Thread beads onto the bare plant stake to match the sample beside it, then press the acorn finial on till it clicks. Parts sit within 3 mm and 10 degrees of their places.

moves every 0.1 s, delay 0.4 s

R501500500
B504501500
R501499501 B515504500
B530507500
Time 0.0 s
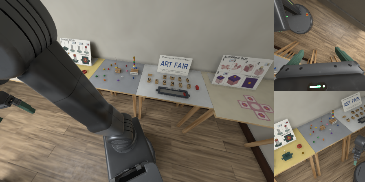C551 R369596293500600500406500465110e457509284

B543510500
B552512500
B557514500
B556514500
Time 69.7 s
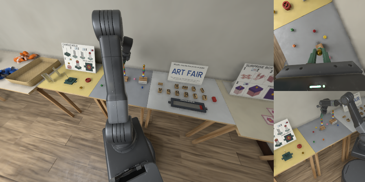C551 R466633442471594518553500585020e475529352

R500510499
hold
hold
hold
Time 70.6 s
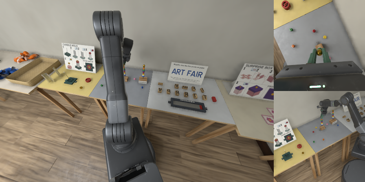C551 R466634442471594519553499585020e475529353

hold
R500497499
R500499499500500500535
hold
hold
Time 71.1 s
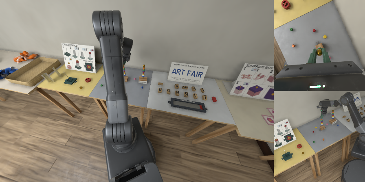C551 R466634442471594518553500585020e475529352

hold
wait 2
R500499498
R505494495
R511488491
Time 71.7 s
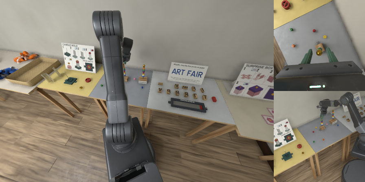C551 R466634442471594518553500585055e475529352

R519482487
R524478484
R525475483
R523477484
R518483487
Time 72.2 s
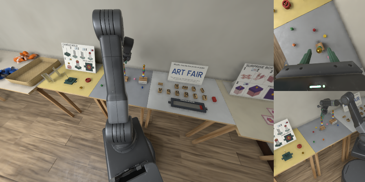C551 R469630440471594518553500585055e477527348

R512488491
R506493495
hold
hold
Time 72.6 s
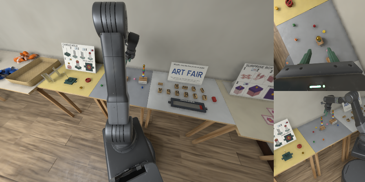C551 R480621434471594518553500585055e481522341

hold
hold
hold
hold
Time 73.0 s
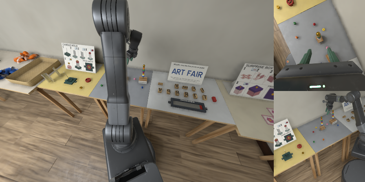C551 R482619432471594518553500585055e482521340

hold
hold
hold
hold
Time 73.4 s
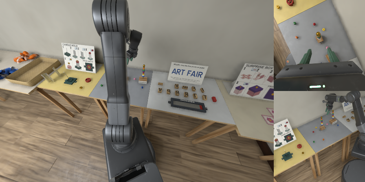C551 R482619432471594518553500585055e482521340

hold
hold
hold
hold
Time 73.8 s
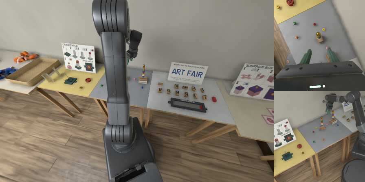C551 R482619432471594518553500585055e482521340

done
